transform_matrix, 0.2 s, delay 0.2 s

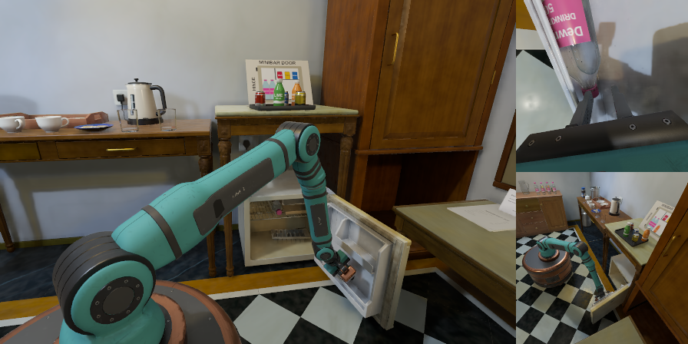R 965 -216 144, 52 -38 -76, 64 -42 64, 34. Base. Camera -82 -449 967, 77 55 -31, 58 -81 0
matrix: 0.561 0.641 0.524 0.965 0.828 -0.417 -0.376 -0.216 -0.023 0.644 -0.765 0.144; gripper: 0.034
base: 0.000 0.000 0.000

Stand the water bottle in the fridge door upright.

matrix: 0.562 0.573 0.597 0.976 0.827 -0.369 -0.424 -0.224 -0.023 0.732 -0.681 0.146
